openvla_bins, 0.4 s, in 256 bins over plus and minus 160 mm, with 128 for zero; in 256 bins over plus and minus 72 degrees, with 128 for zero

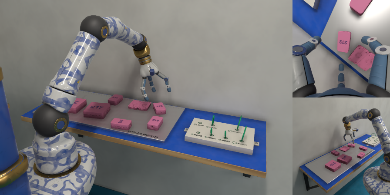R 49 -25 1279, 33 91 26, -89 21 41, 112, tips 0 -64 147, 55 32 146, -55 32 146. Base. Camera 584, 0 -92 -40

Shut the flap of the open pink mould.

116 135 149 129 127 129 201 128 128 128 128 128 128 128 128 128 128 128 128
